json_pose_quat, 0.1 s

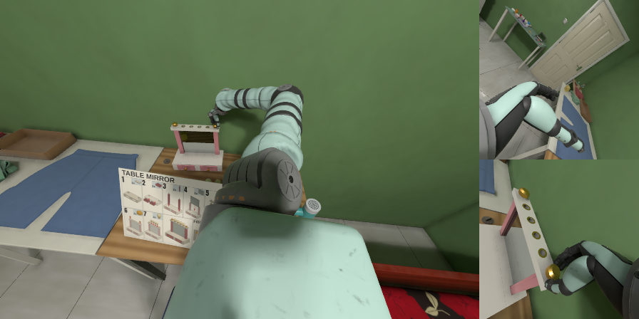R 255 -770 253, 0 -1 -100, 67 -74 1, 29, tips 12 19 104, 18 60 105, 4 60 105. L 406 108 363, 48 -88 1, -84 -46 29, 81, tips 13 10 103, 18 -89 104, 3 -89 105. Base. Head -80 45. Camera 28 -83 721, 9 -70 -71, -98 -17 5
{"right": {"position": [0.255, -0.770, 0.253], "rotation": [0.005, 0.934, 0.357, 0.001], "gripper": 0.029, "thumb": [0.012, 0.019, 0.104], "index": [0.018, 0.060, 0.105], "middle": [0.004, 0.060, 0.105]}, "left": {"position": [0.406, 0.108, 0.363], "rotation": [0.448, 0.651, -0.264, 0.552], "gripper": 0.081, "thumb": [0.013, 0.010, 0.103], "index": [0.018, -0.089, 0.104], "middle": [0.003, -0.089, 0.105]}, "base": [0.000, 0.000, 0.000], "head": [-1.396, 0.777]}

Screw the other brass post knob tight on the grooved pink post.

{"right": {"rotation": [0.004, 0.934, 0.356, 0.001], "thumb": [0.012, 0.018, 0.104], "index": [0.017, 0.060, 0.105]}, "left": {"position": [0.407, 0.108, 0.363]}, "head": [-1.395, 0.777]}
